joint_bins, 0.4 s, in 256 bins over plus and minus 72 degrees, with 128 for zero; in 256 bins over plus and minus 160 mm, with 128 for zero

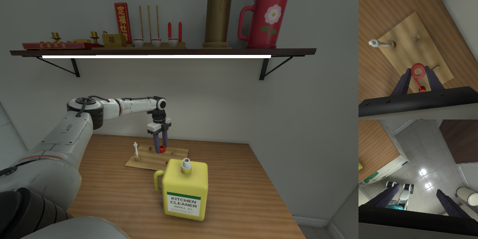R joints -23 135 49 99 -47 97 -140, 386 -269 1152, 0 0 -100, 0 -100 0, 128. L joints 106 67 -119 62 102 -81 94, 477 577 879, 0 0 -100, 98 19 0, 48. Torso joints 328. Base. Head 47 25. Camera 133 67 1330, 62 66 -42, 73 -69 0

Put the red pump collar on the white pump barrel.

128 128 128 128 128 128 128 255 152 132 127 148 125 109 144 76 128 128 128 128 128 128
